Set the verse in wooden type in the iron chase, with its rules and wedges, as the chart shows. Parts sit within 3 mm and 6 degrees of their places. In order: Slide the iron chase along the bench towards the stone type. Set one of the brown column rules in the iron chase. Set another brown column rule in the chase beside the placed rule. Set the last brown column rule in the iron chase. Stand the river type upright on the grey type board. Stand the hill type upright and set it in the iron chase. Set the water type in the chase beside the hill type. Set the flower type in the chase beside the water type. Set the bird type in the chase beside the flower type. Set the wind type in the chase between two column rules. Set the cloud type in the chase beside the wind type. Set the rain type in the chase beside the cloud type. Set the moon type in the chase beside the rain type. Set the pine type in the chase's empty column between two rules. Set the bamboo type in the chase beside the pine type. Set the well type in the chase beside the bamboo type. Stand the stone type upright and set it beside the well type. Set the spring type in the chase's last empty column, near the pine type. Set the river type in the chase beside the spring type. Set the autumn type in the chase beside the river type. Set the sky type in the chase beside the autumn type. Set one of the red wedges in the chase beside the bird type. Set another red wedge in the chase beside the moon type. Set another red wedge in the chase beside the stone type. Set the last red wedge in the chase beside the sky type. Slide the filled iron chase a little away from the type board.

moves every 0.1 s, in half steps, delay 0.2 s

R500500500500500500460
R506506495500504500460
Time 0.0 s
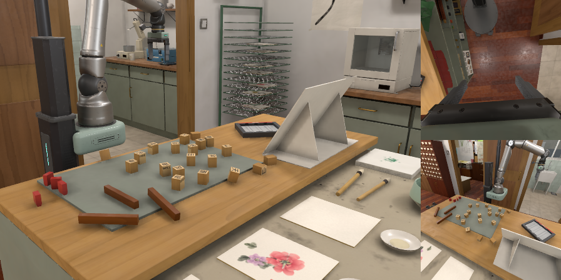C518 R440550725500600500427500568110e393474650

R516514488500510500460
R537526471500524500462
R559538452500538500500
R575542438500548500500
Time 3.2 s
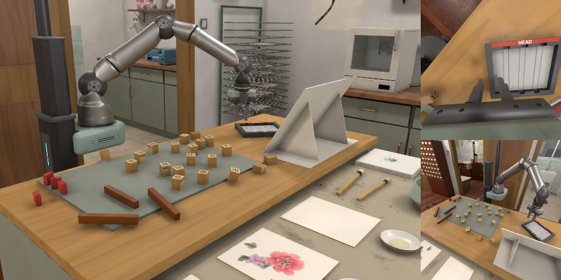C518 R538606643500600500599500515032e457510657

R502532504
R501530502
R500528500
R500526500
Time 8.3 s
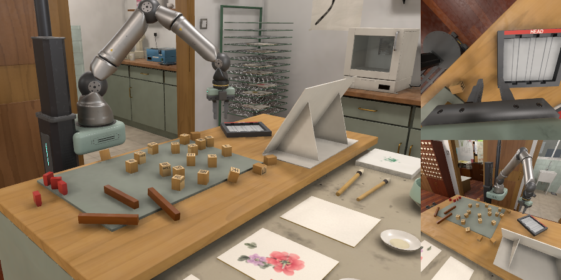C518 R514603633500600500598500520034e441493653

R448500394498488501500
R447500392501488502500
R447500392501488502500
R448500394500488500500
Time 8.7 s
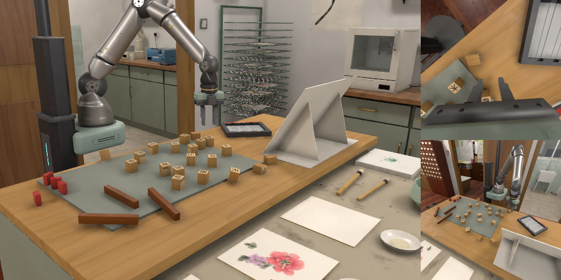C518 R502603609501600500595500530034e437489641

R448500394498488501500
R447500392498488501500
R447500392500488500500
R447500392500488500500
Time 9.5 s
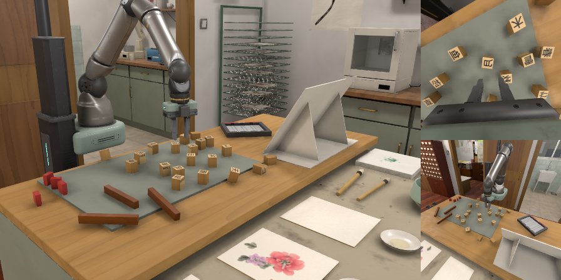C518 R477603561500600501588500548034e434488617

R448500394500488500500
R447500392500488500500
R448500394498488501500
R448500394498488501500
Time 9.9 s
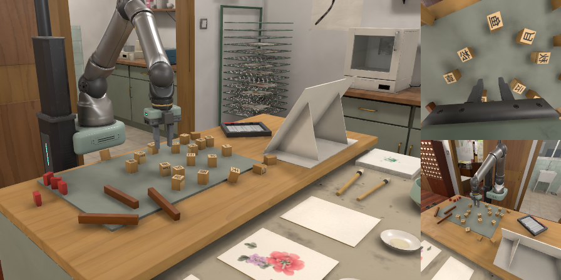C518 R465603537500600501583500556034e433492604

R447500392499488498500
R447500392499488498500
R448500394500488500500
R448500396500488500500
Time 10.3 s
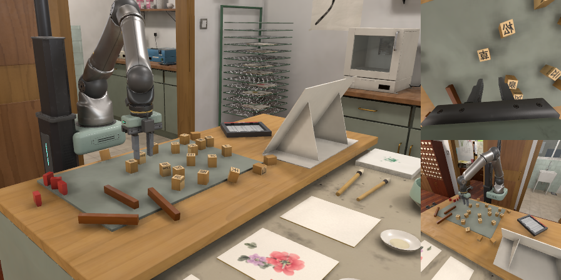C518 R453603514500600500577500564034e430498588

R454502407498490501500
R462504425498490501500
R478512453
R488518475
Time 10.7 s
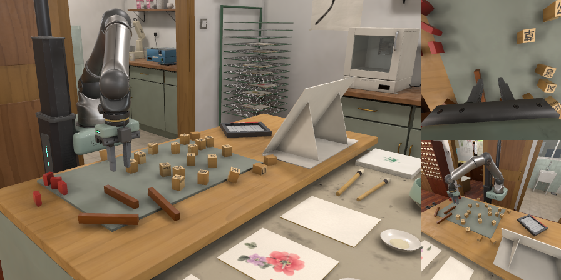C518 R441603491500600500571500570034e426508573

R496512491
R498506496499498498500
hold
R502500499500500500500
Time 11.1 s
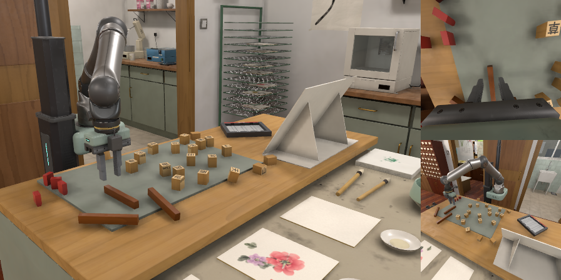C518 R437606484500600500569500572034e424513567

hold
R500500500
hold
hold
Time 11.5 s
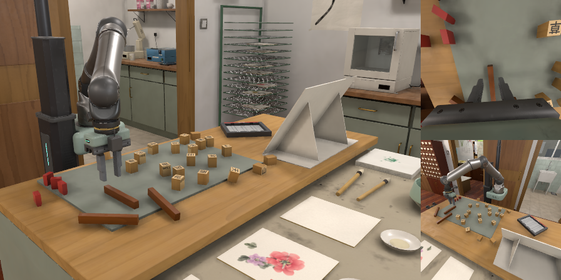C518 R437606484500600500569500573034e424514567

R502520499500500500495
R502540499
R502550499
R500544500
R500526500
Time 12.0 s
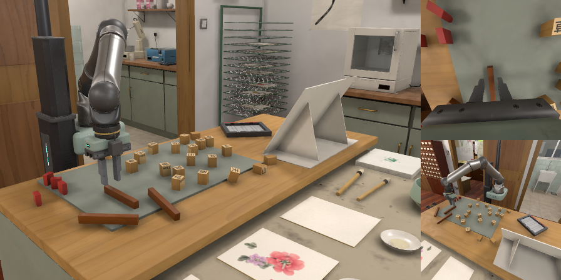C518 R437610484500600500569500573029e424515566

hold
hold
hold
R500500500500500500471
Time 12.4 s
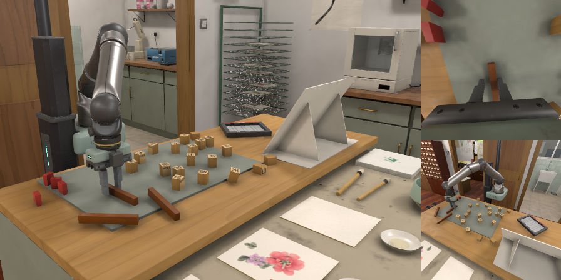C518 R438616484500600500569500573029e425518564

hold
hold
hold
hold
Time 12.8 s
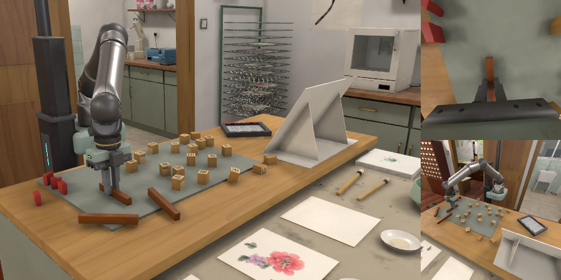C518 R438616484500600500569500573014e425518564

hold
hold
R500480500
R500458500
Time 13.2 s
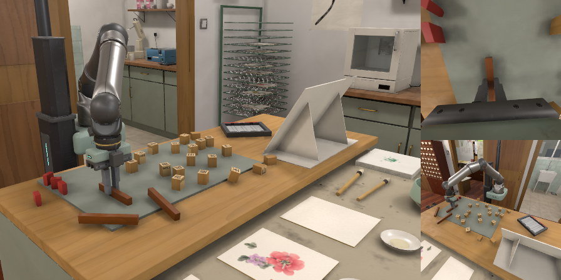C518 R438616484500600500569500573014e425518564

R501436502500498500500
R505426506500496500500
R517442527498488501500
R530470550499478503500
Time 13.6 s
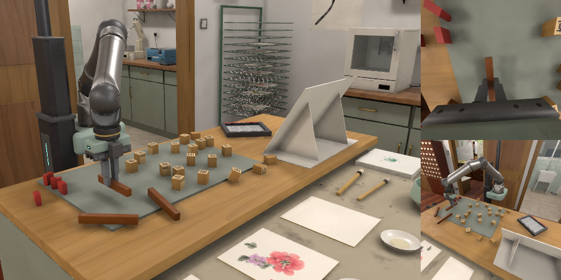C518 R438608484500600500568500573014e424514566

R546488573499466503500
R554496591497456504500
R559498601497452504500
R562500603496452502500
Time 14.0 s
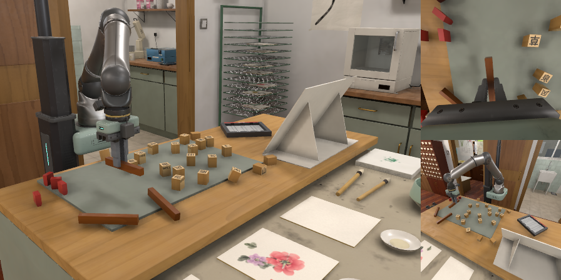C518 R444599494499600499555501584014e425505576

R561500601496454502500
R562500603496452502500
R564500602496452502500
R564500602496452502500
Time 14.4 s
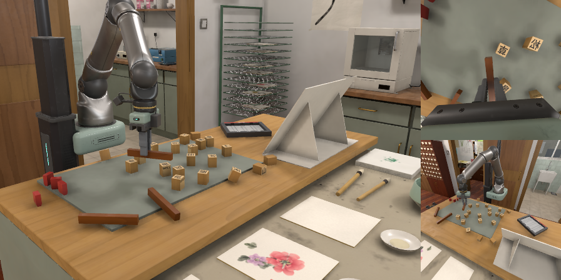C518 R458599517498600495521505598014e427495591

R564500602496452500500
R562500603496452500500
R561500601496454500500
R563500601497454499500
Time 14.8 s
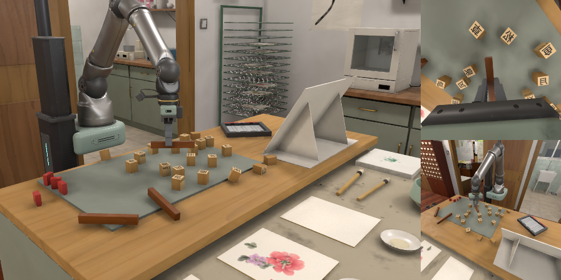C518 R473599539500600491483509598014e427489603

R564500602497452499500
R564500602496452497500
R565500604496452497500
R565498604496452497500
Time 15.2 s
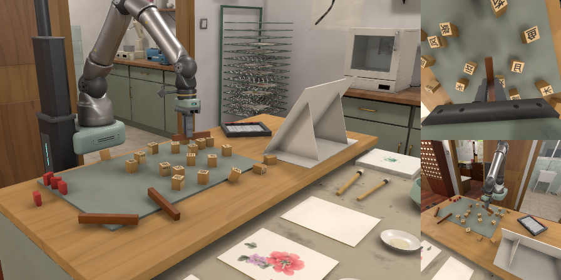C518 R487599562504599489449512585014e428486613

R564498602496452497500
R564500602498452496500
R565500604498454496500
R563500605498452496500
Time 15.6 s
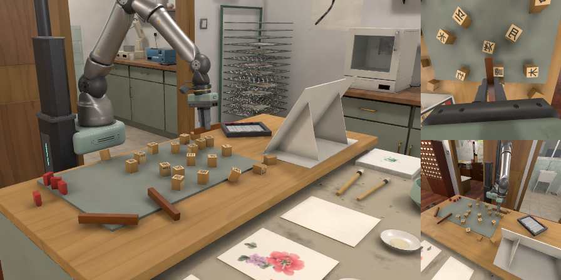C518 R502599585510599488421515560014e430486620

R563500605498452496500
R565500604499452494500
R565500604499454494500
R561500600500456496500
